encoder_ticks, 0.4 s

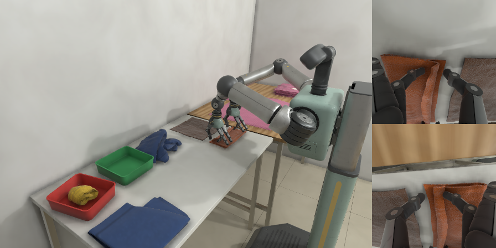R joints 114 37 -126 97 -66 14 -31, 570 -255 28, 5 -1 -100, -100 3 -5, 36, tips 0 -28 145, 23 102 130, 0 26 147, -23 100 131. L joints 111 -2 -124 79 -59 25 -10, 575 -30 28, 4 0 -100, 100 -4 4, 37, tips 0 28 145, 23 -103 129, 0 -26 147, -23 -103 129. Torso joints 616. Base. Camera -90 1233 764, 52 -75 -41, -82 -57 0
3348,2473,613,3155,1301,2202,1699,36,0,-28,145,23,102,130,0,26,147,-23,100,131,3316,2021,643,2941,1373,2331,1935,37,0,28,145,23,-103,129,0,-26,147,-23,-103,129,616,0,0,2048

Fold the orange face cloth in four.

3337,2453,613,3104,1307,2214,1673,37,0,-28,145,23,103,129,0,26,147,-23,103,128,3308,2000,624,2882,1376,2351,1899,37,0,29,145,23,-103,129,0,-26,146,-23,-103,129,616,0,0,2048
